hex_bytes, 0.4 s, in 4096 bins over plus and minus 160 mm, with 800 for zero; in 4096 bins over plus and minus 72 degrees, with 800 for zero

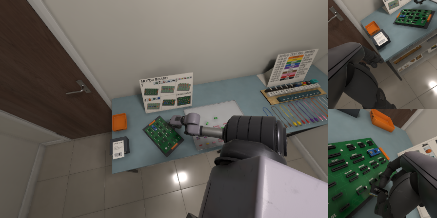R 78 856 336, 1 100 1, -92 0 40, 2, tips 15 34 109, 22 57 110, 5 45 63, -12 43 56, -28 40 51. L -289 566 -237, 18 97 -17, 14 -20 -97, 96, tips 15 12 123, 26 -105 124, 5 -106 125, -16 -106 122, -40 -102 103. Base. Head -64 60. Camera 935, 0 87 50, 100 0 0

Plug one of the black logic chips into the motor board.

A0DA778097F580248CFF3800800800800800800800800800800800800800800800800800800800800800000800800800800800800800800800800800800800800800800800800800800
